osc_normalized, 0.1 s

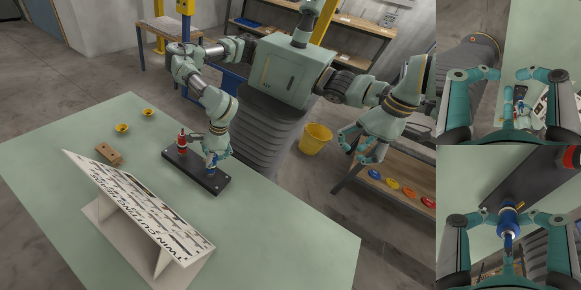R 499 -11 117, 0 0 -100, -94 -34 0, 29, tips 0 -23 132, 20 11 132, -19 11 132. L 344 350 314, 0 -1 -100, 76 65 -1, 29, tips 0 22 133, 19 -11 132, -20 -11 132. Base. Camera 915 238 685, -61 -35 -71, -60 79 13

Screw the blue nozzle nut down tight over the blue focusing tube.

[0.000, 0.000, 0.000, 0.000, -0.001, -0.327, 0.79, 0.000, 0.000, 0.000, 0.000, 0.000, 0.000, 0.000, 0.000, 0.000, 0.000, 0.000, 0.000, 0.000, 0.000, 0.000, 0.60, 0.000, 0.000, 0.000, 0.000, 0.000, 0.000, 0.000, 0.000, 0.000, 0.000, 0.000, 0.000]
